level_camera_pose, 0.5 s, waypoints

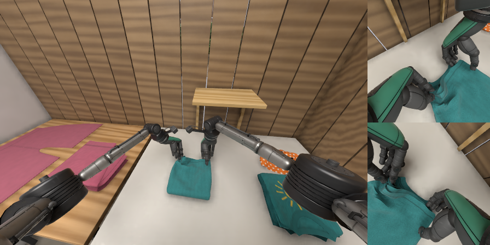R 104 504 429, 1 87 -49, -1 49 87, 52, tips 15 13 124, 21 80 125, 4 80 126, -13 81 122, -27 83 109. L -27 500 449, 28 88 -39, -48 -22 -85, 0, tips 15 -39 124, 22 -51 126, 5 -47 123, -13 -47 122, -28 -49 109. Base. Camera 1342, -1 54 84, 100 2 0
R526626357501587451499549587052t500500500i500500500m500500500r500500500l500500500 L493625362528588461452478415000t500500500i500500500m500500500r500500500l500500500 B500500500

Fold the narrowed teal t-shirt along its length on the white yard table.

R526628357497587451505549587052m500501500 L494628362529588461452478415000t505463479i497525488m500505497r500499500l500499500
